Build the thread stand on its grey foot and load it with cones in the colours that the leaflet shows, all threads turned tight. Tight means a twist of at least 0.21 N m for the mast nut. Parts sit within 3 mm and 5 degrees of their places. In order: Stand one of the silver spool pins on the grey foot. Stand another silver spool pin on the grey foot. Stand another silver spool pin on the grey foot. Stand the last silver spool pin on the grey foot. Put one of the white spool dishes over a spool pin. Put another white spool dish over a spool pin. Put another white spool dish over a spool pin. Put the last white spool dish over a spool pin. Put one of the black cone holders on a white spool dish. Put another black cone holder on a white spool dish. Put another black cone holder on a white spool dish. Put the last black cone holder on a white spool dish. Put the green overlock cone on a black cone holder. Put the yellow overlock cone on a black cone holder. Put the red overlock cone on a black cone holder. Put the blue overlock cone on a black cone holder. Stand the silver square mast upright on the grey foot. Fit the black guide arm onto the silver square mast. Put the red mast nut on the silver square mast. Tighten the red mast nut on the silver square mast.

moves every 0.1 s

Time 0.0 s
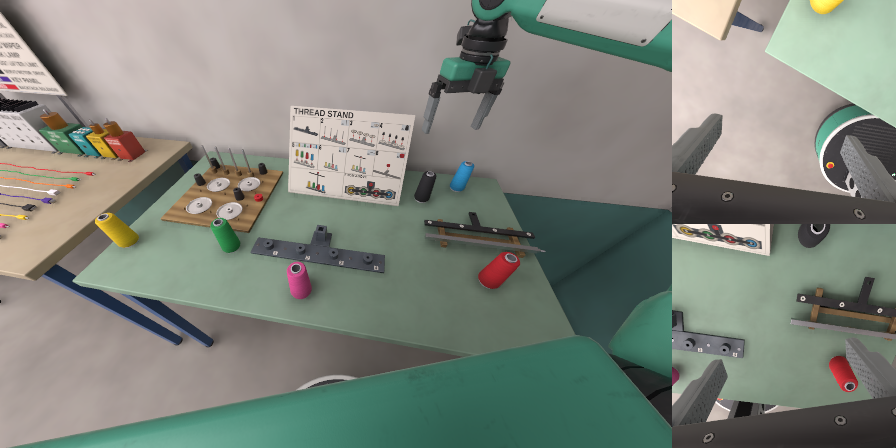C547 R564558378499600499599501516110e626515310 L331572317500600500599500517110e344520224

R501499499 L501499499
B502503496
B509511487
B518522475
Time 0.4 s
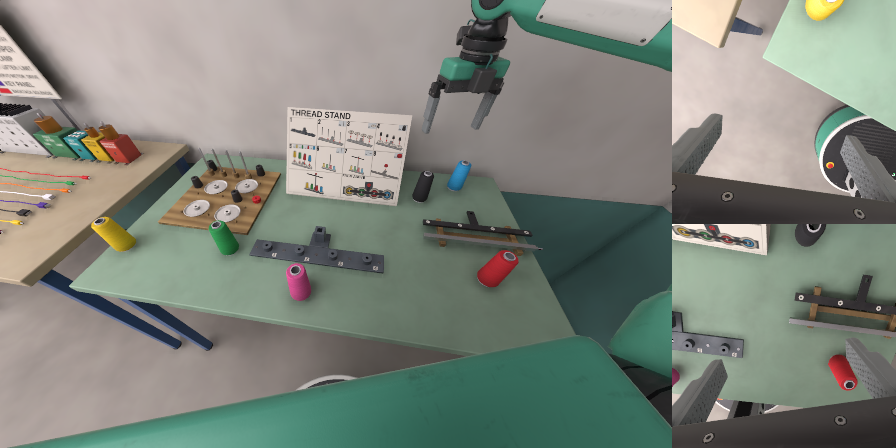C547 R563557378499600499599501516110e625515312 L330571317500600500599500517110e344520223

B526533463
B534541453
B538546447
B541549443
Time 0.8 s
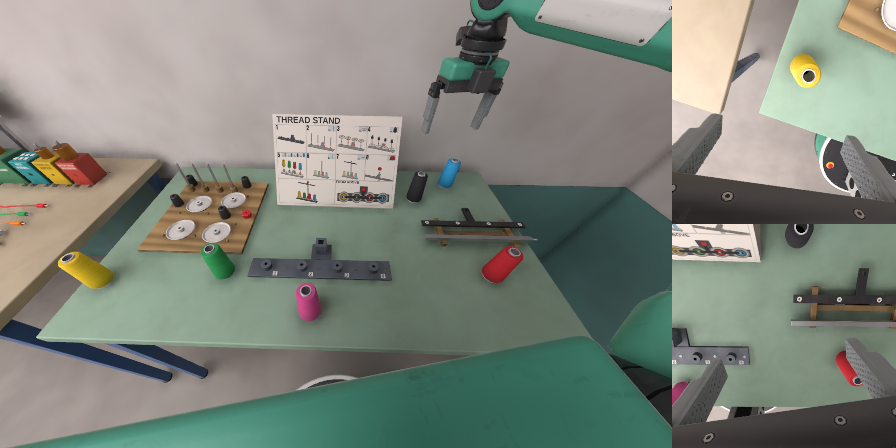C547 R564558378500600499599501516110e627515312 L331572317500600500599500517110e347519220

B541548443
B538544447
B533539454
B525531464
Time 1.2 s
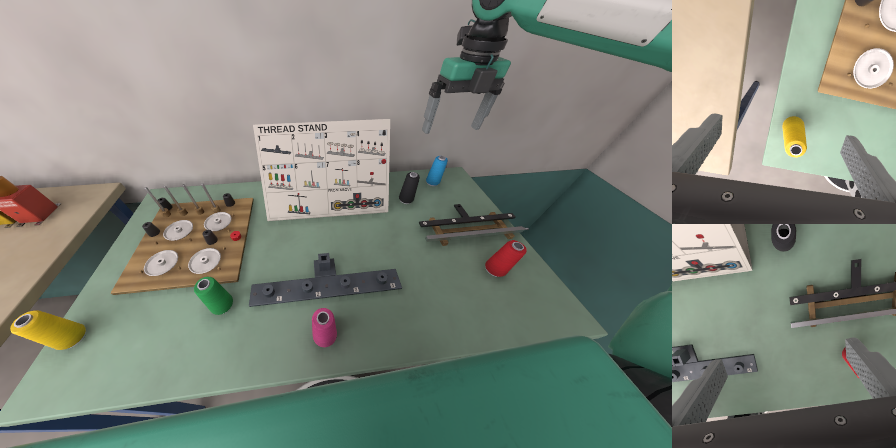C547 R564558378500600499599500516110e628515310 L331572317500600499599500517110e347519221

B517521475
B508510488
hold
hold
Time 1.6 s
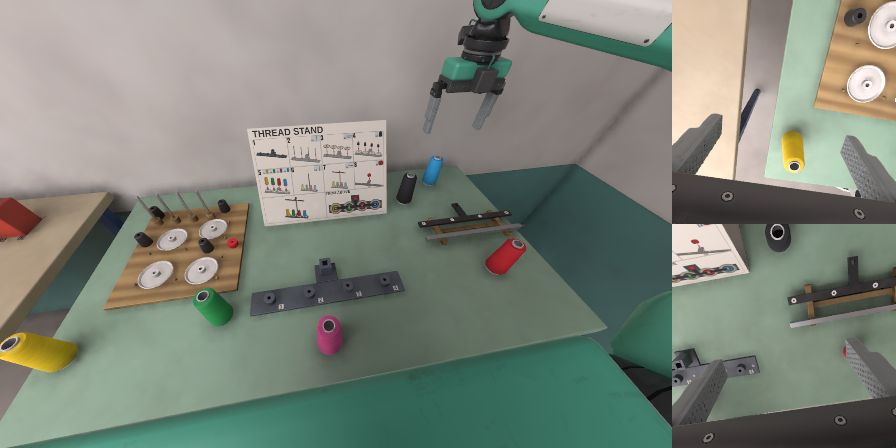C547 R564558378500600499599501516110e627515309 L331572316500600499599500517110e344520224

hold
hold
hold
R501499499
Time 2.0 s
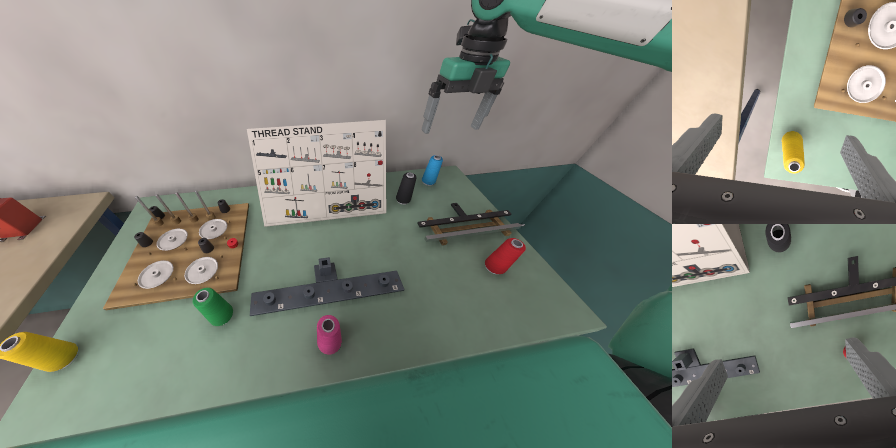C547 R564558378500600499599501516110e626515310 L331572317500600500599500517110e344520224

L500501497500502502500
L498505495499505503500
L495510494499508505500e500499500
L493513494498511506500e501498498
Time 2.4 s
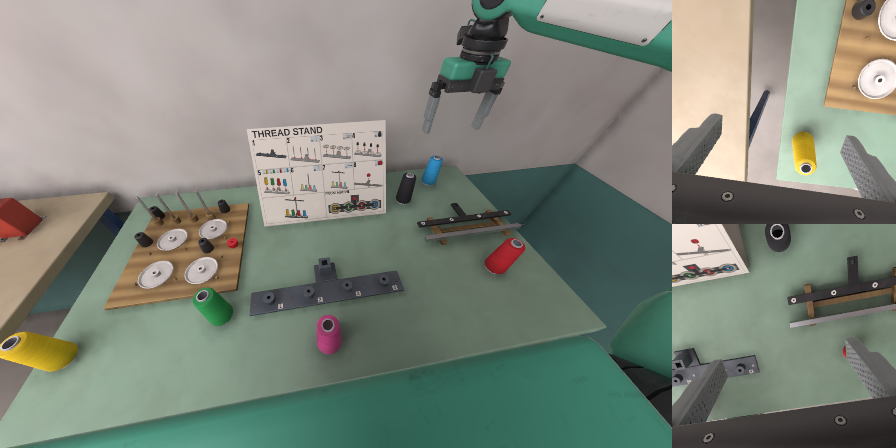C547 R564558378500600499599501516110e626515310 L329576315495600498600505508110e344520224

L491516492498514508500e501498497
L489520491498516510500e500501496
L487522491498518512500e499503494
L486522492499519513500e499504493
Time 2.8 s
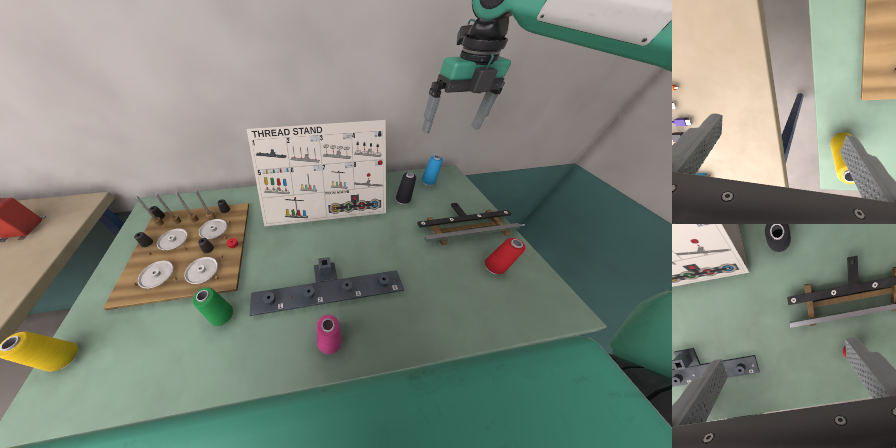C547 R564557378500600499599501516110e626515310 L324584312480598498597520484110e343521221

L486521496501520514500e499504491
L487519501504519515500e498507490
L489516508507518516500e497510489
L492512515511517515500e497512489
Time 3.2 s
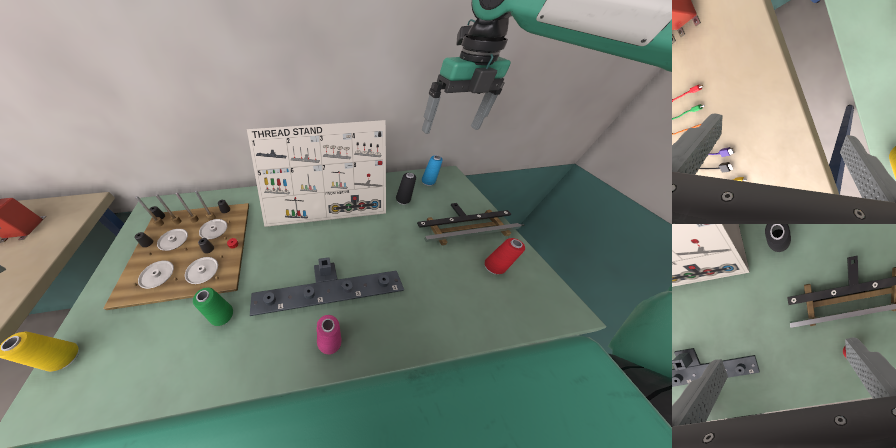C547 R564558378500600499599501516110e626515310 L319592313463592510585538463110e343524216

L497506523516517514500e497514488
L503500531520518513500e496519487
L511495537523521513500e496521489
L518489542524524512500e495526489
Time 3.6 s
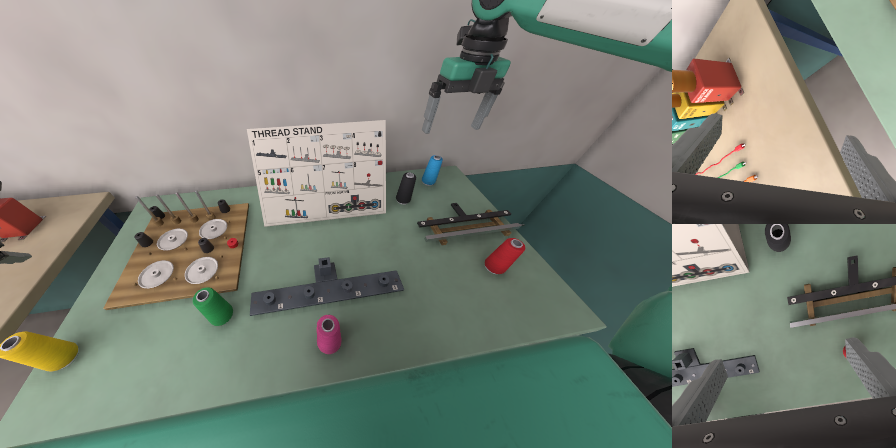C547 R564558378500600499599501516110e626515310 L321593328454574549560567456110e342531210

L524481545524528513500e495529493
L528475547523532517500e494533496
L531471546521534522500e494535502
L534467545521536528500e494537507
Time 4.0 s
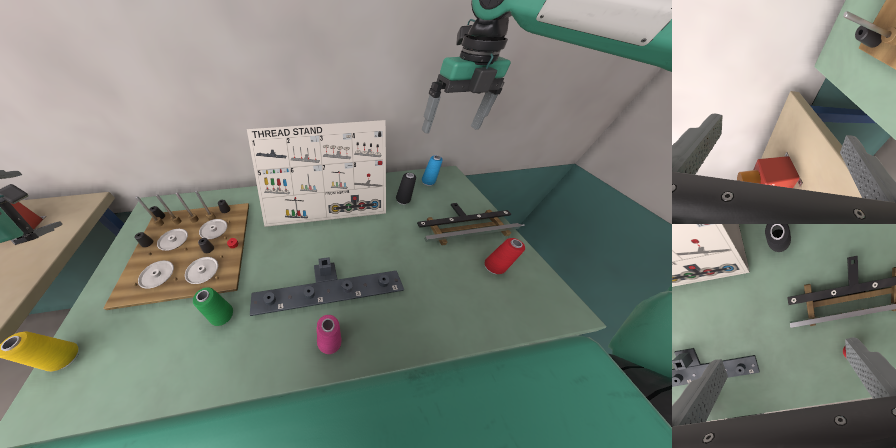C547 R564557378500600499599501516110e626515310 L333583348471542586518591462110e339543209

L536466542520537535500e494538512
L540466538519537542500
L545470533519535546500
L551475529520534549500
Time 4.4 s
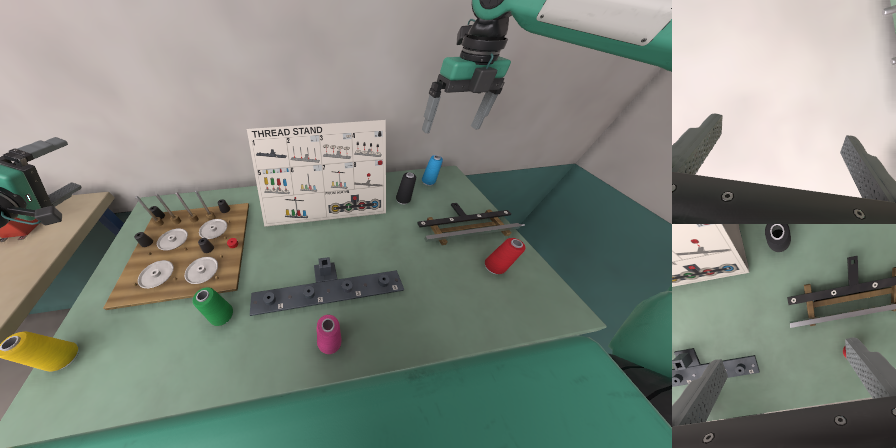C547 R564557378500600499599501516110e626515310 L350571363507509599449586496110e338557215

L558481525522533552500
L566488521523535556500
L568501515523534555500e502519542
L564508509522533553500e504514543
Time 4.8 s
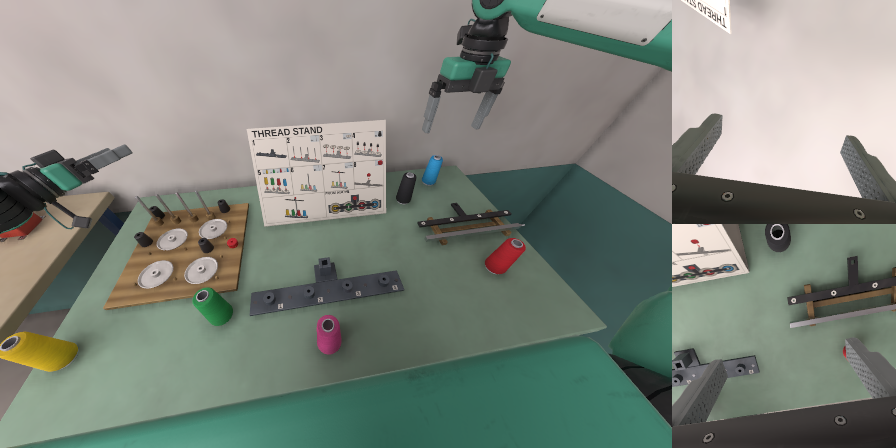C547 R564557378500600499599501516110e626515310 L376568371552502586416521550110e338567229

L562514504523533552500e505508543
L554522501521533550500e507504545
L546525499521534549500e508498545
L536528498519534548500e509492543
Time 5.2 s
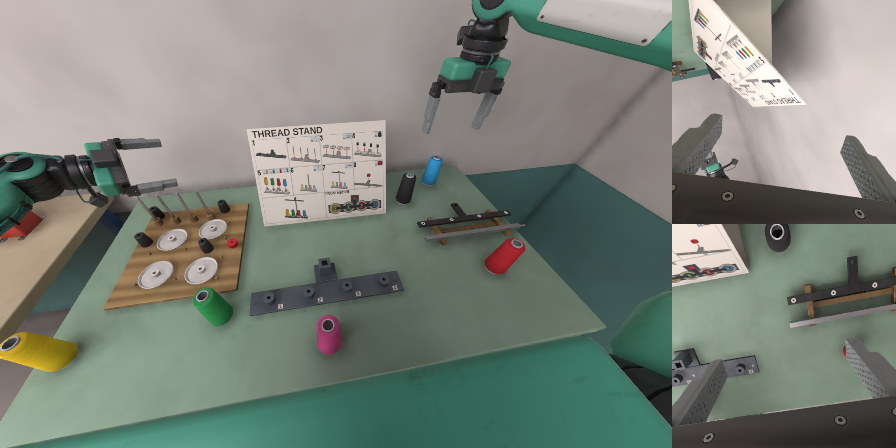C547 R564558378500600499599501516110e626515310 L398578372577528557461451578110e340569247

L525528496517533546500e510489541
L514526496514533544500e511485539
L503523496511532541500e512483537
L494518497509531539500e513479536
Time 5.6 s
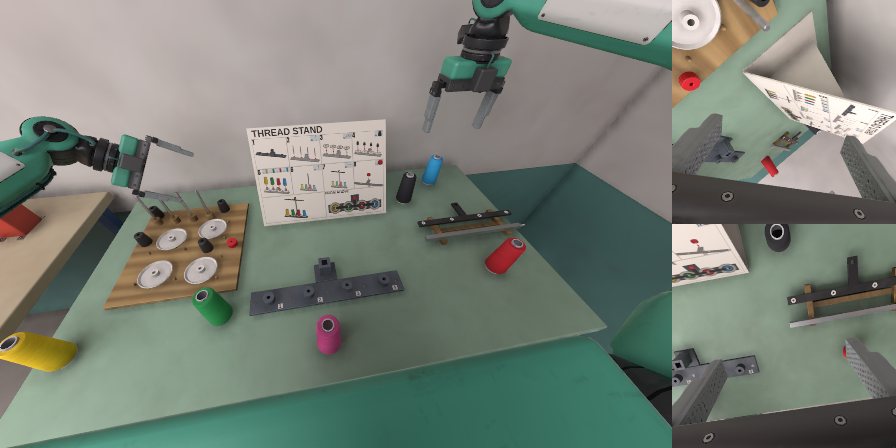C547 R564557378500600499599501516110e626515310 L402588371571562532527433569110e344563262

L488512498506528536500e513479531
L482506498504526533500e512480528
Re498499502 L479500498501523530500e513479525
L477495499499521528500e513478521
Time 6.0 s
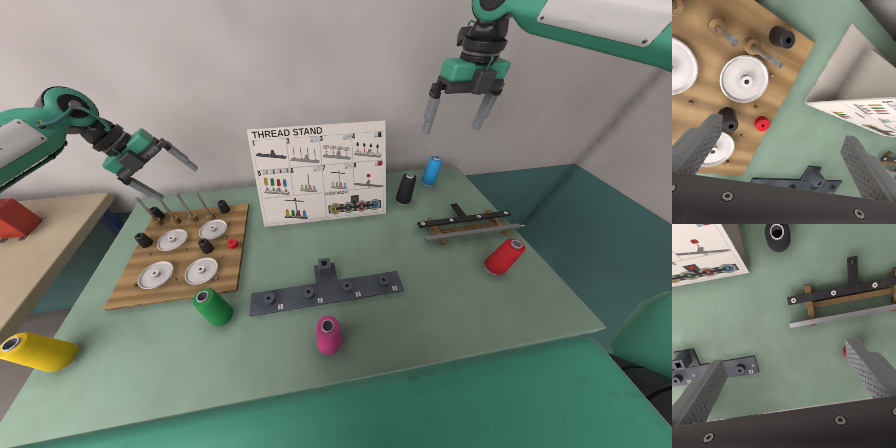C547 R564558378500600499599501516110e626515310 L394591370539591512581460542110e348554273

L477491499498518525500
L479488499498515522500
L481487498497512518500
L483487498497510515500
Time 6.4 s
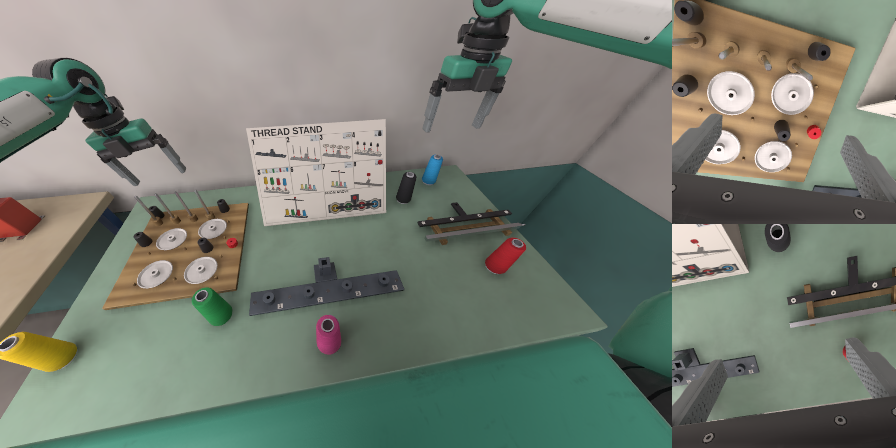C547 R564557378500600499599501516110e626515310 L385587370514599504596485525110e353546279

L486488498498507512500
L490490498498505509500
L494493498499503506500
L498497499499502503500
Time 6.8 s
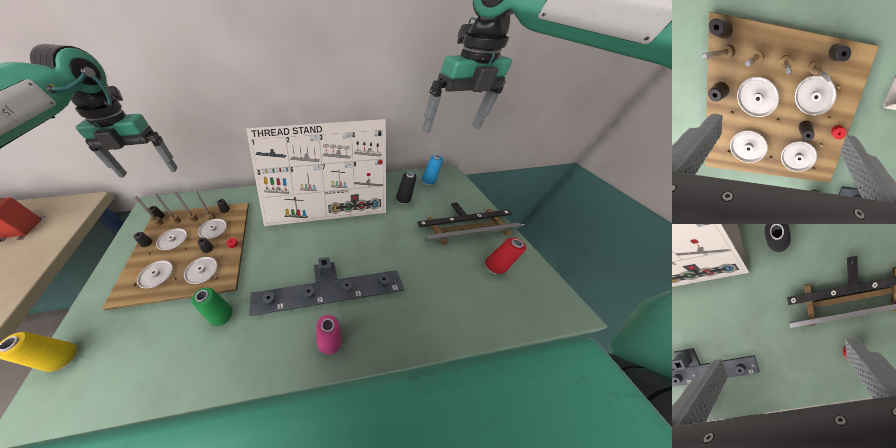C547 R564557378499600499599501516110e626515309 L380583370500600500599500517110e354542281

L500499499
L500499499
hold
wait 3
L501498498
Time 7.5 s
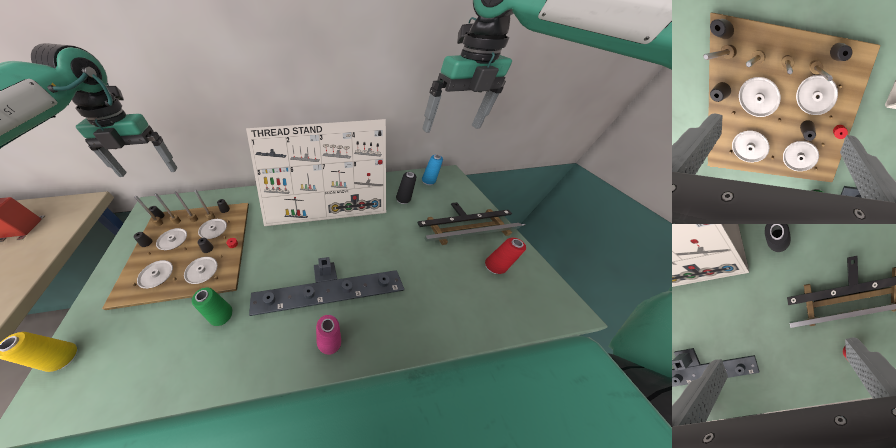C547 R564557378499600499599501516110e626515309 L380583370500600500599500516110e355542281

hold
hold
hold
L506505505
L512512511500499500460
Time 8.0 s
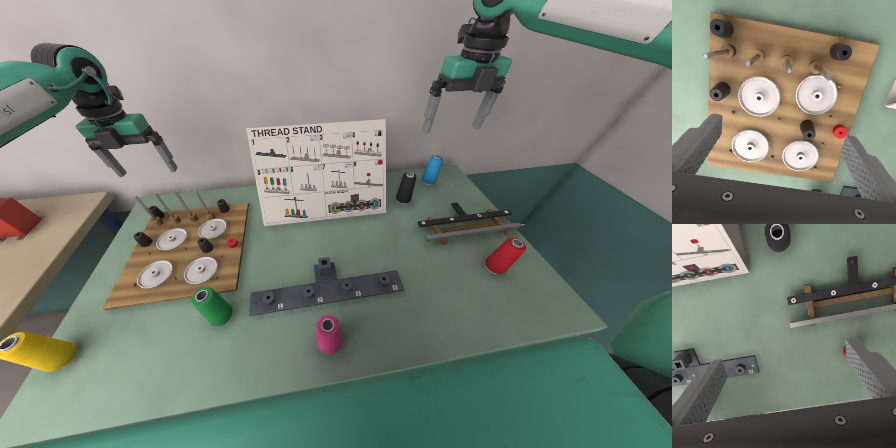C547 R564557378499600499599501516110e626515310 L381583371500600500599500516110e355542282

L518522517500499500460
L520529520501500500460
L520533521501500501460
L518532518501500501460
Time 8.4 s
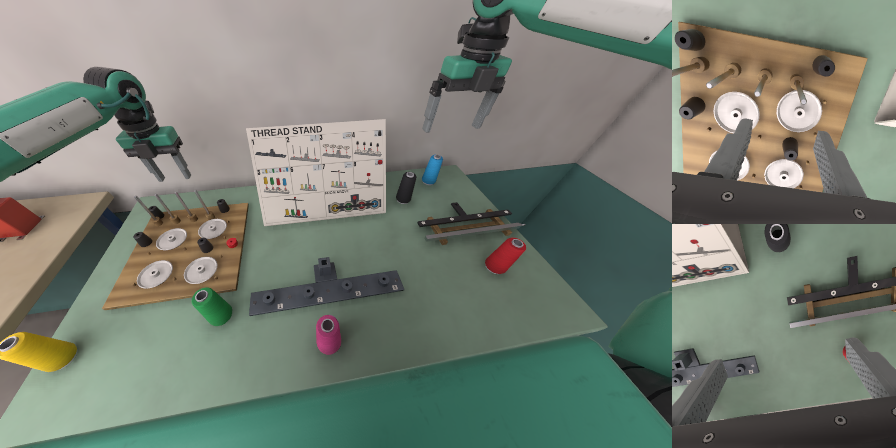C547 R564557378499600499599501516110e626515309 L389594379500600500599500517047e360547289

L514527513500500500477
L509519508
L504509503
L501502500
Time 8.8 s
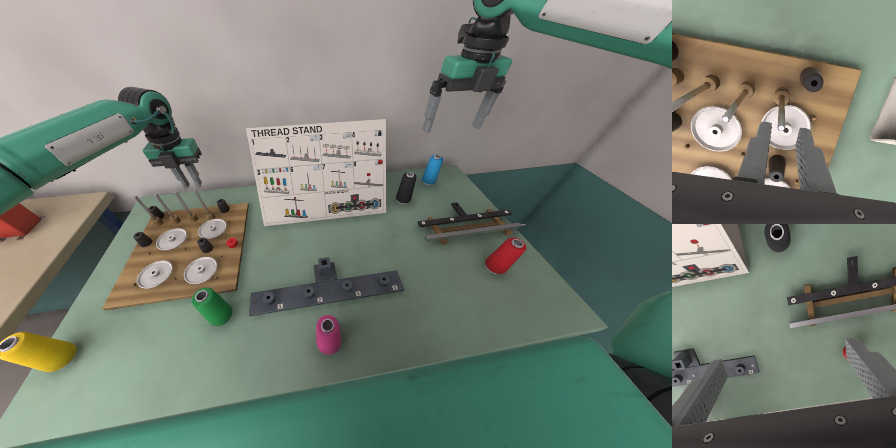C547 R564557378499600499599501516110e626515309 L393603383500600500599500517024e364550294

hold
hold
L499507498
L499516496
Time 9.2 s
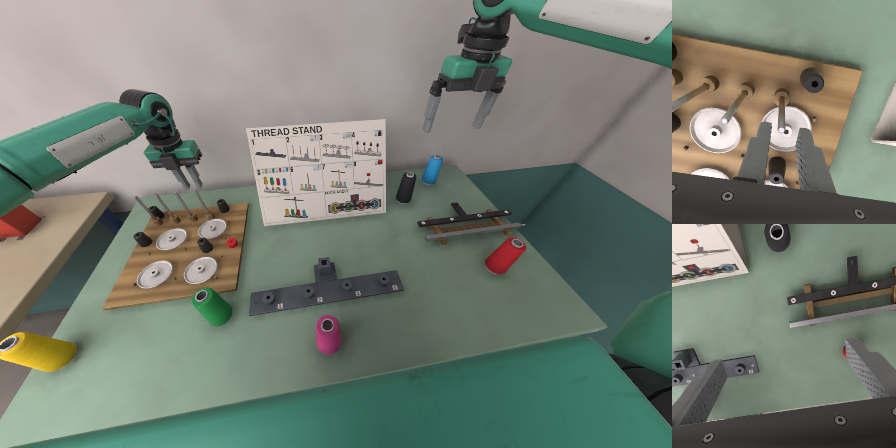C547 R564557378499600499599501516110e626515309 L393605383500600500599500517024e364551294

L499521496
L499520498501499500500
L499516499
L500512499
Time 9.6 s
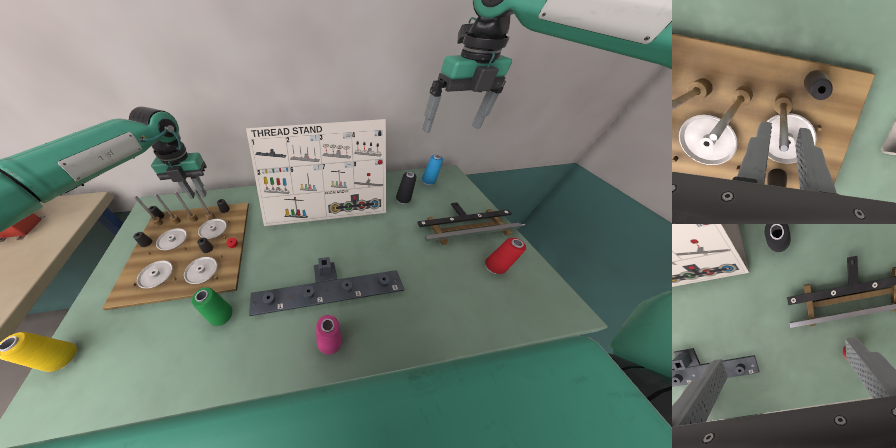C547 R564557378499600499599501516110e626515309 L393613382500600500598500518024e363555293

L500506499
hold
hold
L500498499500500500476
hold
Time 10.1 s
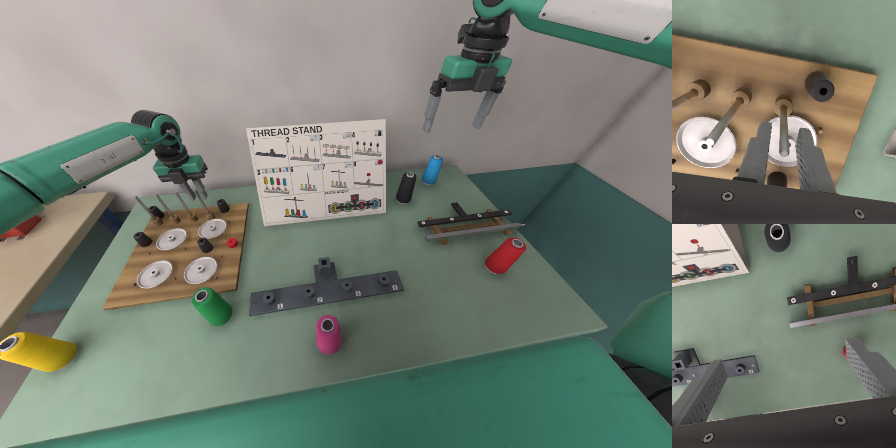C547 R564557378499600499599501516110e626515309 L393615382500600500598500518020e363555293

hold
hold
hold
hold
L500487499e502493502
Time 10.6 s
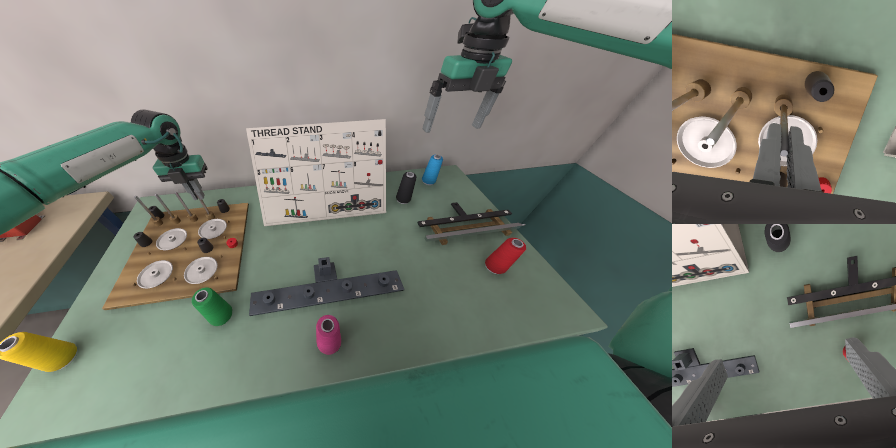C547 R564557378499600499599501516110e626515309 L393614382500600500598500518007e363555293

L502474498e502488502
L511469494500501500500e502485501
L524473489500502500500
L537478484500503500500
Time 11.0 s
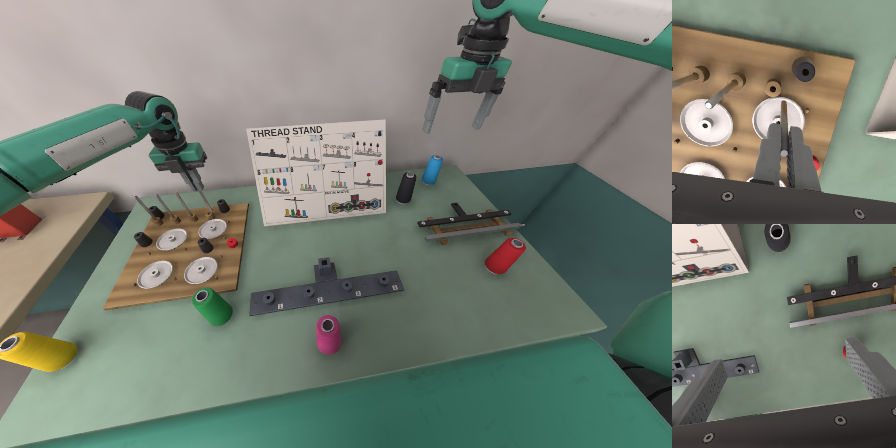C547 R564557378499600499599501516110e626515309 L399603380499600501599500516007e363550293

L546483480
L551488477500503500500
L553491476499503499500
L553493476499503499500
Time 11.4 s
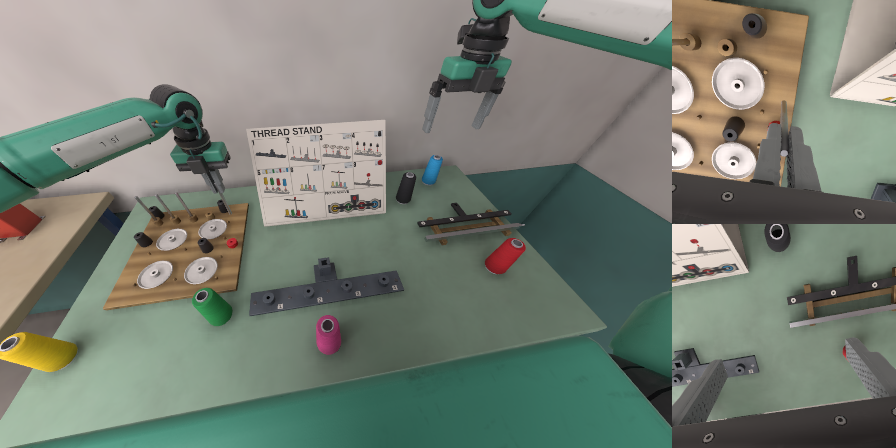C547 R564557378499600499599501516110e626515310 L418599372499600501599501512007e365548295

L552494477500503499500
L553495477500503500500
L553495477500503500500e518495516
L553496476e522494518
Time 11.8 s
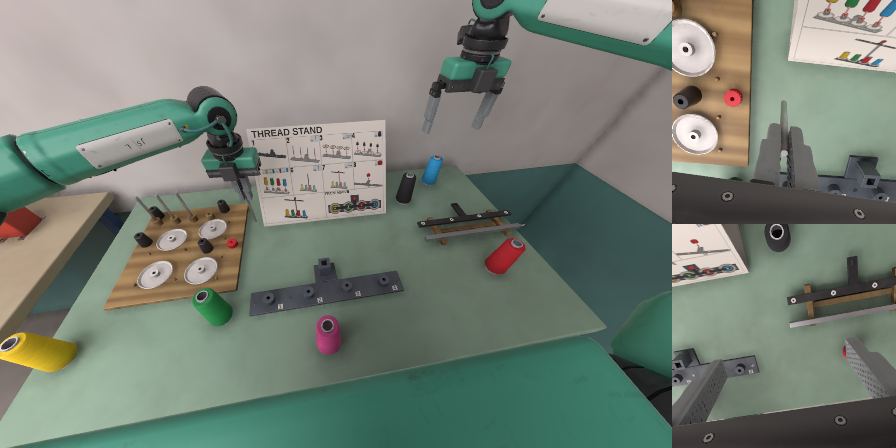C547 R564558378499600499599501516110e626515309 L442597362499600501600501508007e371546300

L553497476500502499500e523495518
L553498476499503499500
L552498477499503499500
L552499476500503500500
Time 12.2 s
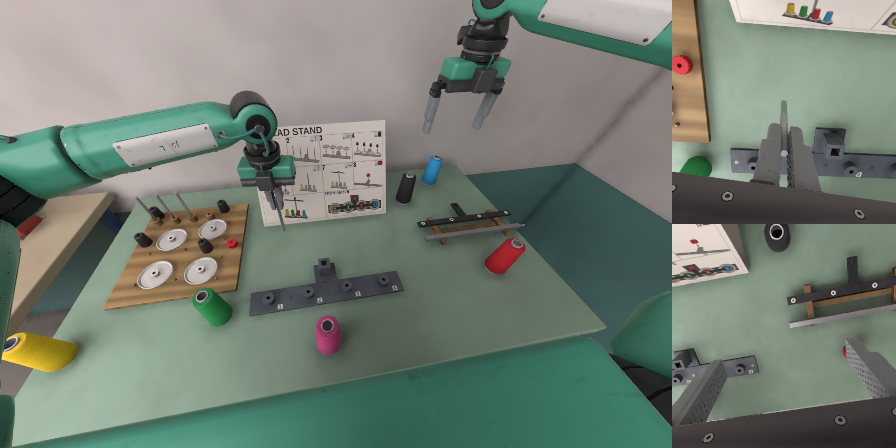C547 R564558378499600499599501516110e626515309 L464597352500600500600500505007e381544308

L552499476500503500500
L552499476500503500500
L552501476500503499500
L551501477500503499500e540498517
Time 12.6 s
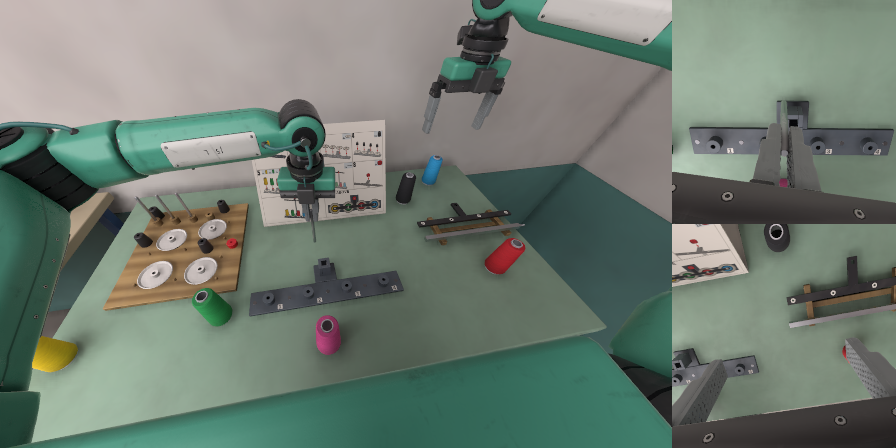C547 R564558378499600499599501516110e626515309 L484597344499600501600501501007e395543316

L552502477500503499500e543498516
L552502477500503500500e546499515
L552504476500503500500e548501513
L552505476e547500510
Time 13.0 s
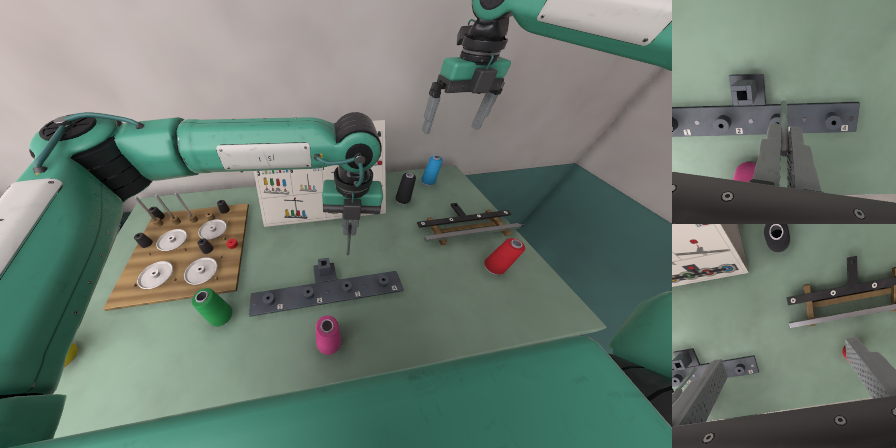C547 R564558378499600499599501516110e625515310 L508599334499600501600501496007e414542322

L551507476500503499500e548503508
L549510478500503499500
L543515480500503499500
L529518486
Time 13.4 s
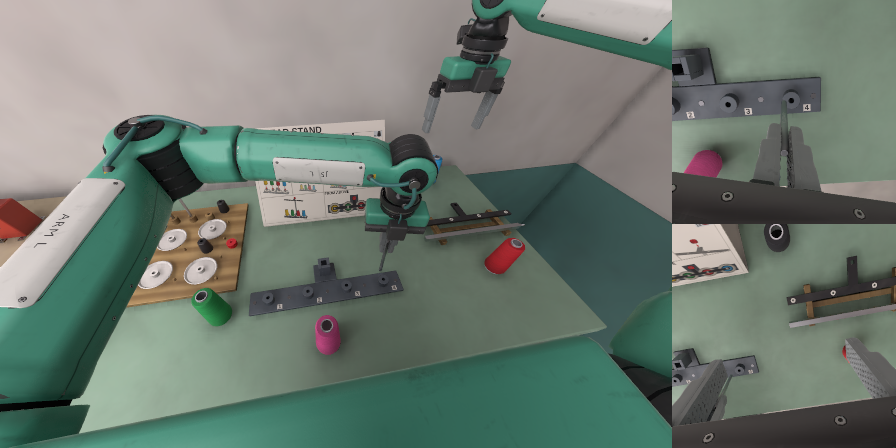C547 R563558378499600499599501516110e625515310 L528604326499600500600501492007e433544325

L515518492
L504511497
hold
L499500499
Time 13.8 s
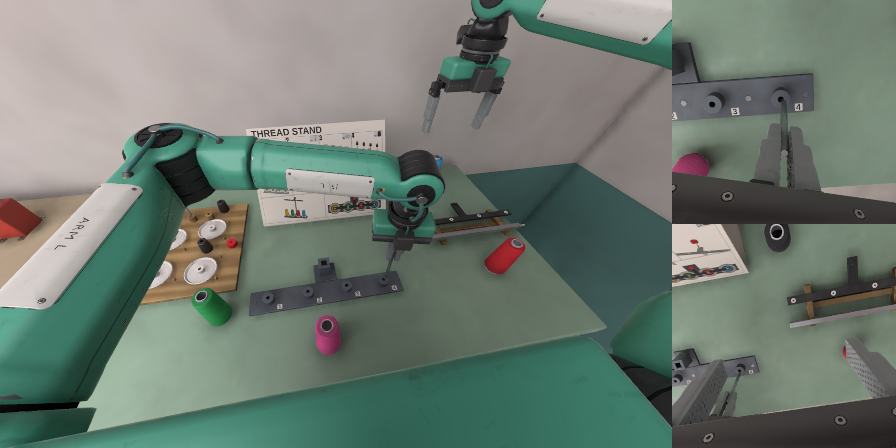C547 R563558378499600499599501516110e625515310 L530608325500600500600500492007e437547325

hold
hold
hold
L498498499
hold
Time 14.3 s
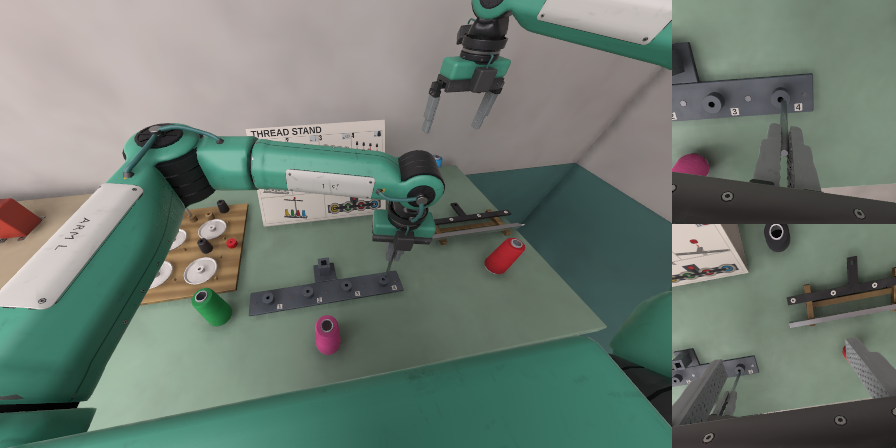C547 R563558378499600499599501516110e625515310 L530608325500600500600500492007e437547325

hold
hold
L498505499501500501500
L497510498
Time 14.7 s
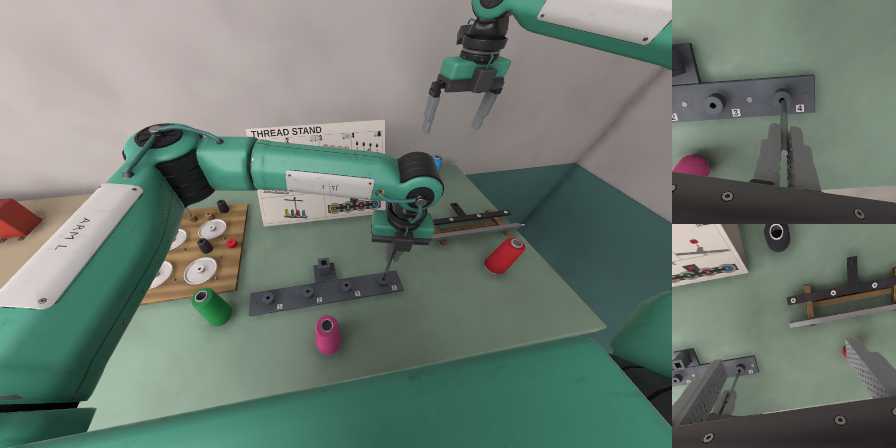C547 R563558378499600499599501516110e625515310 L530609325499600501600501492007e437547325

L497513498501500501500
L498512499
L499511499
L499510499
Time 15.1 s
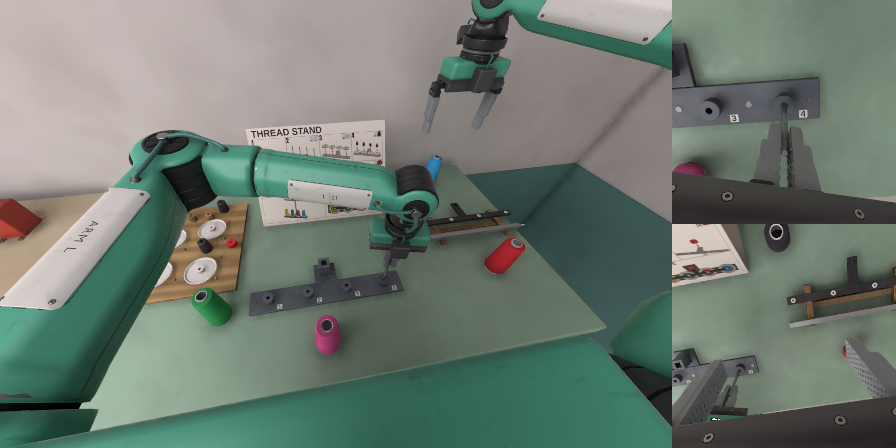C547 R563558378499600499599501516110e625515310 L529615325499600502600501492007e437550325

L499506499
hold
hold
L499499499
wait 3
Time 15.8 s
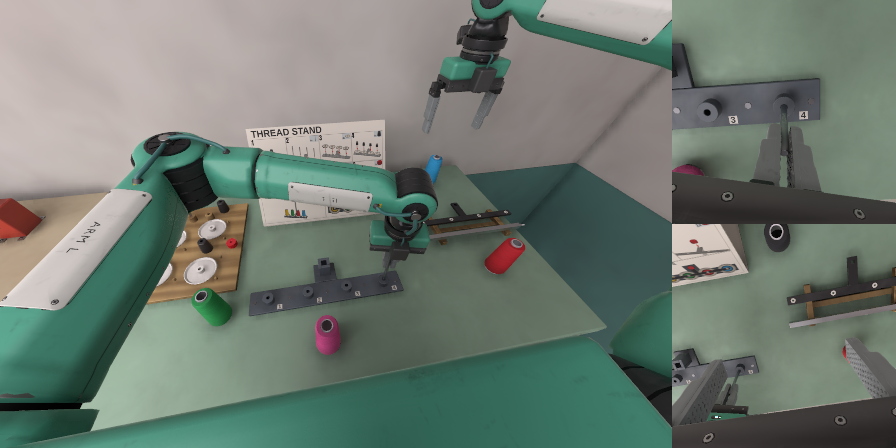C547 R563558378499600499599501516110e625515310 L529616325499600502600501492007e437550325

L499499499500500500517
hold
hold
hold
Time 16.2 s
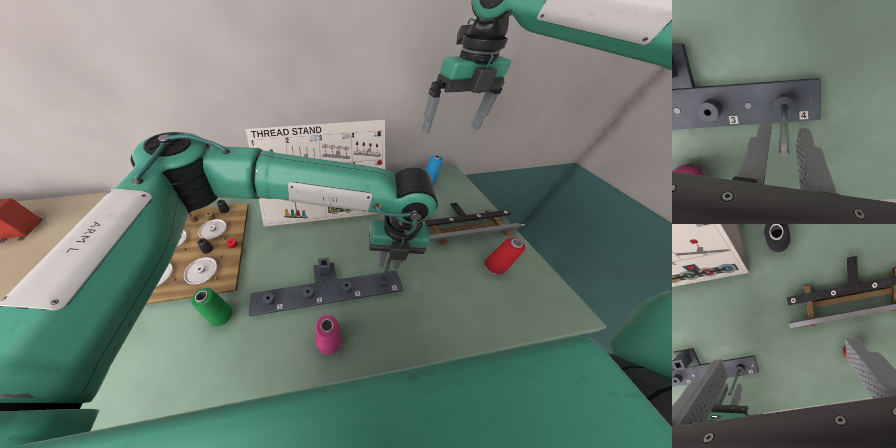C547 R563558378499600499599501516110e625515310 L529616325499600501600501492024e437550325

L500495499
L500483499
L497470499
L490460502501498500500
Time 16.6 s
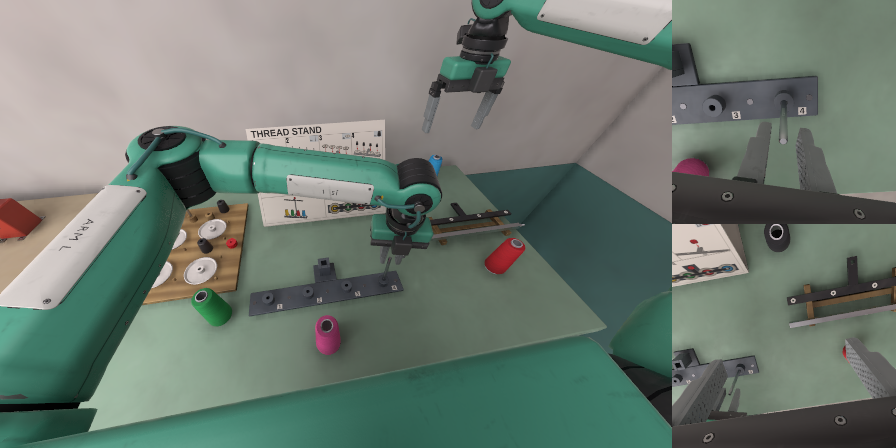C547 R563558378499600499599501516110e625515310 L529610325499600502600502492024e437547325

L480457506501497500500
L466462511500496500500
L455471515499495500500
L449479518500495500500
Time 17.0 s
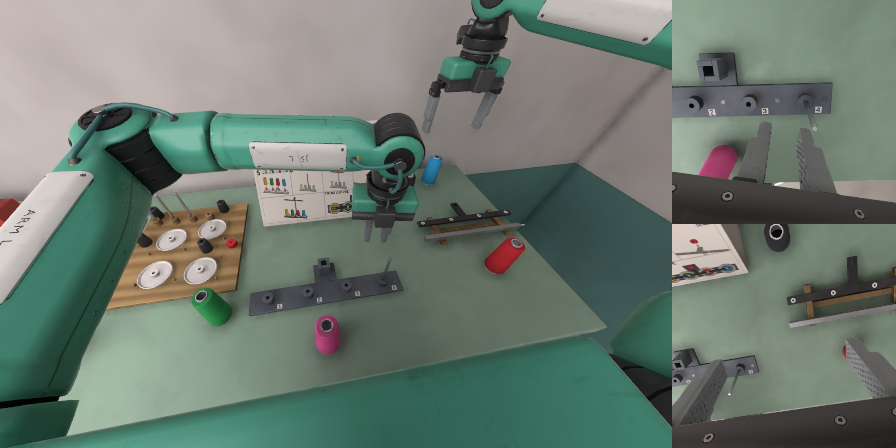C547 R563558378499600499599501516110e625515310 L517594329499600502600501498024e424539324

L447485519500495500500
L448489518500495500500
L446491519500495500500
L446493519500495500500
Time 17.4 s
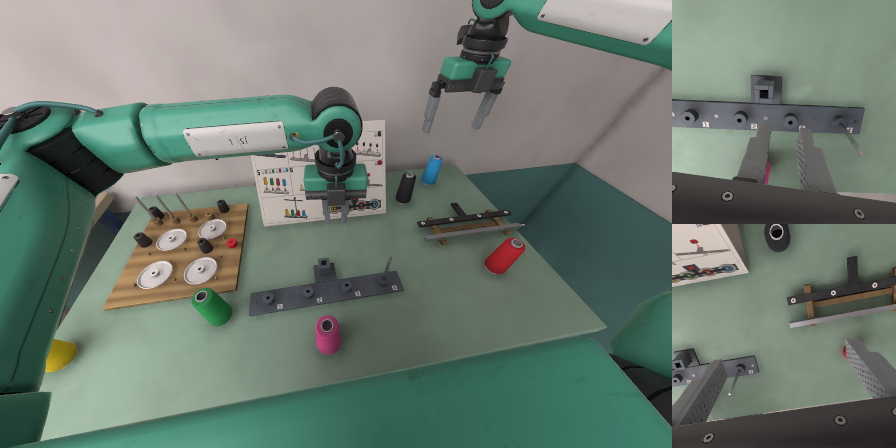C547 R564558378499600499599501516110e625515310 L495590337499600502600501505024e404539319

L445495519500495500500
L446497519500495500500e459501481
L446498519500495501500
L445498520500495501500
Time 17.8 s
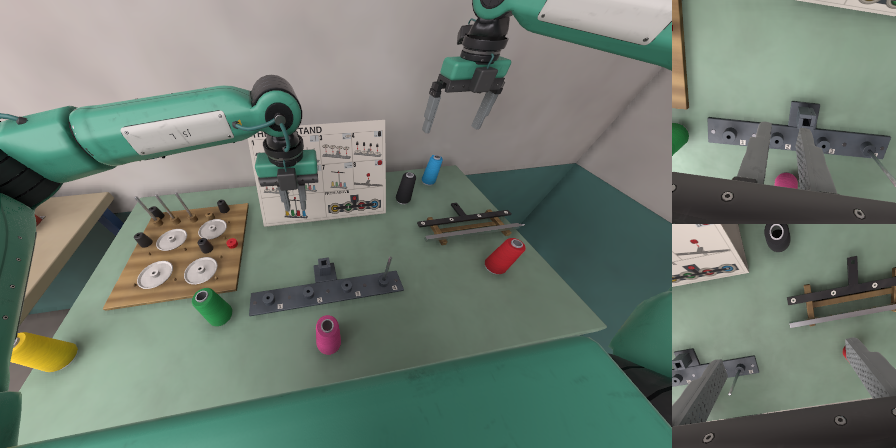C547 R564558378499600499599501516110e626515309 L472588346499600501599501512024e386539310

L446499519500495500500
L446500519500495500500
L445501519500495500500
L446502519500495500500
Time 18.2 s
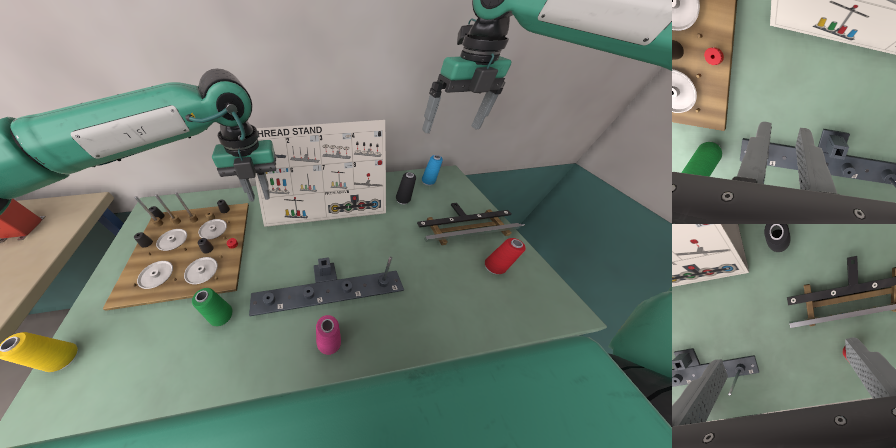C547 R564558378499600499599501516110e626515309 L450588354499600501598500519024e373542301

L446503519500495500500
L446504519500495500500e481504483
L447504519500495501500e484501484
L446505519501495501500
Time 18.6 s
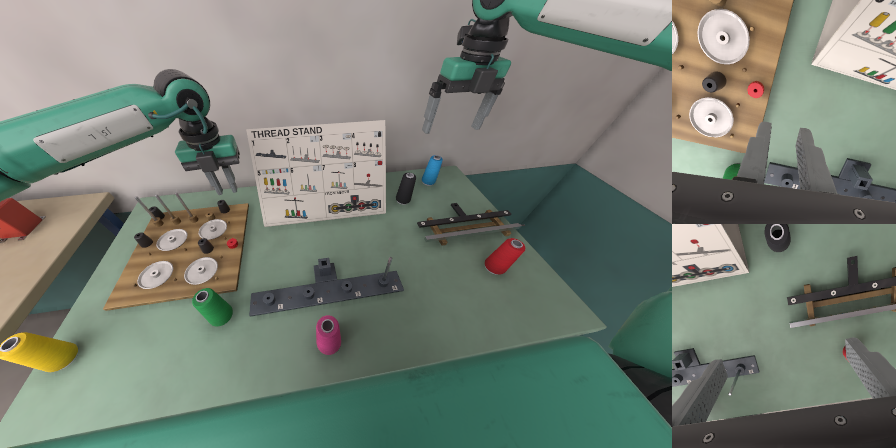C547 R564558378499600499599501516110e626515309 L427591362500600500596500527024e364544294

L447506519501495500500
L447507519500495500500
L446508519500495500500
L448510518500495500500
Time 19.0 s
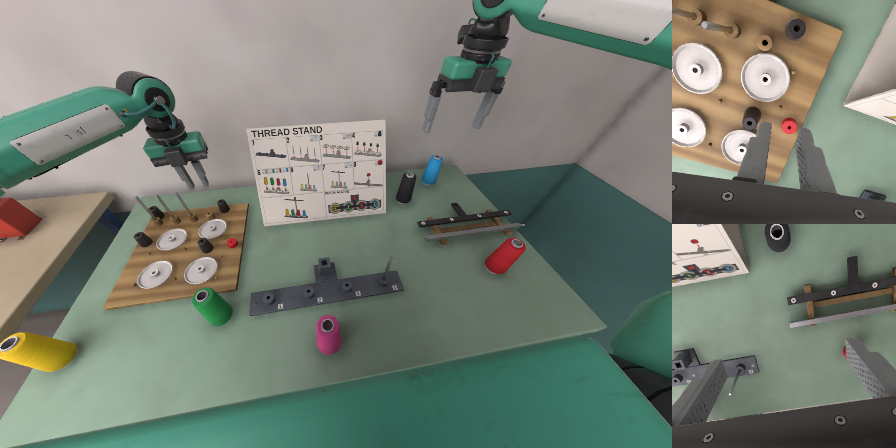C547 R564557378499600499599501516110e626515309 L405593370500600500594500533024e360546289

L448512519500495501500
L449514518500495501500
L455517516501495500500
L467518511501496500500
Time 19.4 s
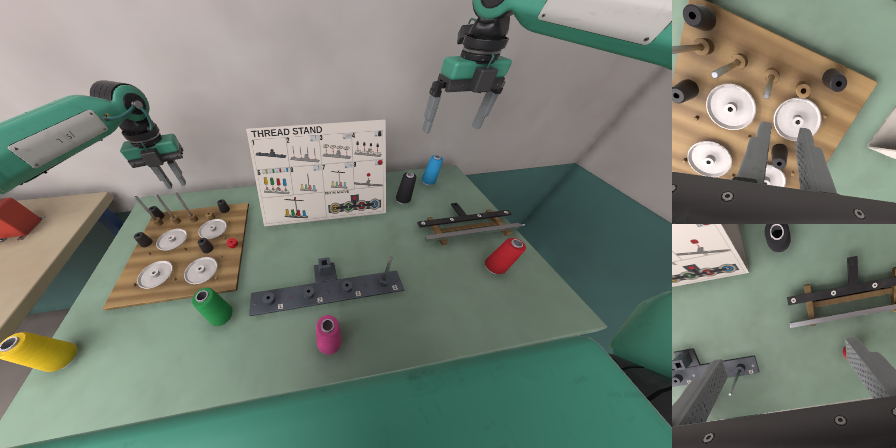C547 R564557378499600499599501516110e626515309 L384600378500600500592500540024e359550288

L480515507
L492508503501499501500
hold
hold
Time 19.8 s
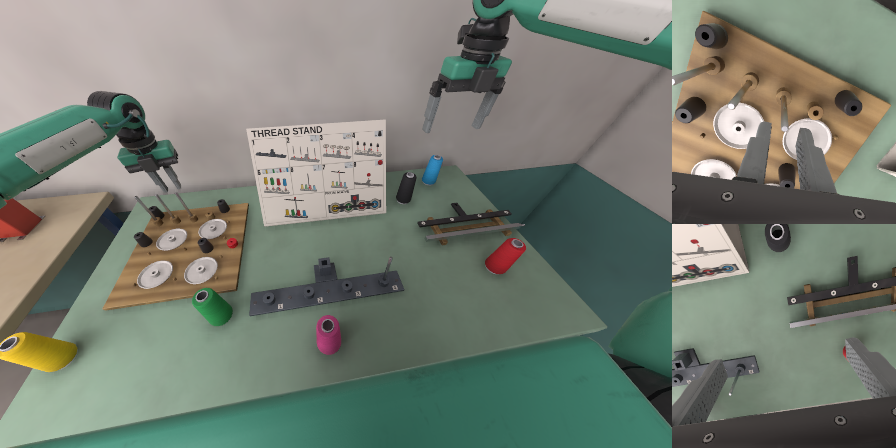C547 R564557378499600499599501516110e626515309 L379604380500600500591500542024e359552288

L500498499500500500500
L500499499
L501502499
L501509499
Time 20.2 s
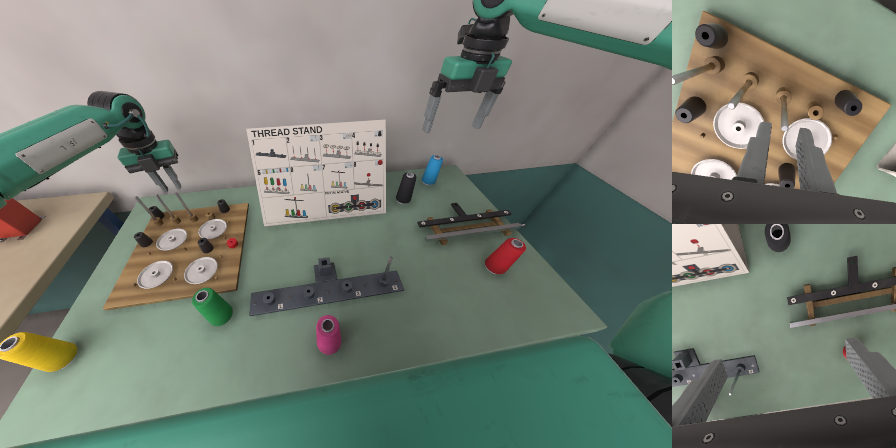C547 R564557378499600499599501516110e626515309 L379604380500600500591500542024e359552288

L501516499
L500520499
L500519499
L500515499
